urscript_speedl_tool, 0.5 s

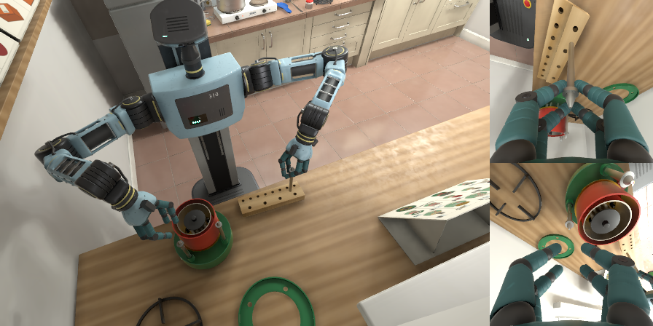R -269 625 293, 40 91 -10, 26 0 97, 26, tips 18 -21 131, 19 21 131, -19 21 131, -19 -21 131. L 92 725 525, -33 90 -28, 65 0 -76, 7, tips 19 10 131, 19 -13 131, -19 -6 130, -19 6 130. Base. Camera 1650, -7 78 62, 100 9 0

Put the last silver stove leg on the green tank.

speedl(in_tool([0.000, 0.000, 0.000, 0.00, 0.00, 0.00]), a=5) # right
rq_move(196) # right
set_thumb([0.000, 0.000, 0.000]) # right
set_index([0.000, 0.000, 0.000]) # right
set_middle([0.000, 0.000, 0.000]) # right
set_ring([0.000, 0.000, 0.000]) # right
speedl(in_tool([-0.197, -0.082, 0.046, -0.17, 0.00, -0.34]), a=5) # left
rq_move(255) # left
set_thumb([0.000, -0.009, -0.005]) # left
set_index([0.000, 0.013, -0.006]) # left
set_middle([0.000, 0.011, -0.007]) # left
set_ring([0.000, -0.013, -0.007]) # left
set_base([0.000, 0.000, 0.000])
